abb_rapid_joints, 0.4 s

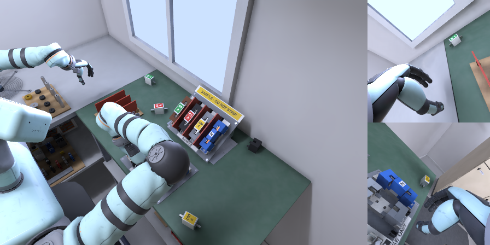R joints 129 41 -93 115 -115 138 -43, 389 -92 116, 2 -1 -100, -8 -100 1, 32, tips 12 17 104, 18 61 105, 3 62 105. L joints 139 115 -114 126 -135 93 -139, 462 416 153, 0 0 -100, -87 -50 0, 45, tips 12 -10 104, 18 -68 105, 3 -68 105. Torso joints 156. Base. Camera 225 -483 803, 44 49 -76, 74 -67 0
T_ROB_R: MoveAbsJ [128.8,40.9,-92.6,114.8,-115.0,138.4,-43.4], vmax, fine, tool0;
T_ROB_R: g_MoveTo 31.8;
T_ROB_R: Set_thumb [12.2,17.2,104.2];
T_ROB_R: Set_index [17.8,61.4,105.2];
T_ROB_R: Set_middle [3.0,61.7,105.1];
T_ROB_L: MoveAbsJ [138.9,114.6,-113.5,126.3,-134.7,92.6,-138.6], vmax, fine, tool0;
T_ROB_L: g_MoveTo 44.9;
T_ROB_L: Set_thumb [12.3,-10.4,104.3];
T_ROB_L: Set_index [17.7,-67.9,105.4];
T_ROB_L: Set_middle [3.1,-67.9,105.3];
Set_torso [156.4];
Set_base [0.0,0.0,0.0];

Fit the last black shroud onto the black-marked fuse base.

T_ROB_R: MoveAbsJ [128.5,42.3,-92.5,115.9,-115.2,138.0,-43.3], vmax, fine, tool0;
T_ROB_R: g_MoveTo 31.7;
T_ROB_R: Set_thumb [12.3,16.4,104.2];
T_ROB_R: Set_index [17.8,61.2,105.1];
T_ROB_R: Set_middle [3.0,62.3,105.0];
T_ROB_L: MoveAbsJ [139.2,113.6,-113.2,126.9,-135.1,93.7,-137.8], vmax, fine, tool0;
T_ROB_L: g_MoveTo 45.1;
T_ROB_L: Set_thumb [12.4,-9.9,104.3];
T_ROB_L: Set_index [17.7,-68.1,105.4];
T_ROB_L: Set_middle [3.0,-67.8,105.3];
Set_base [1.2,-27.2,0.0];
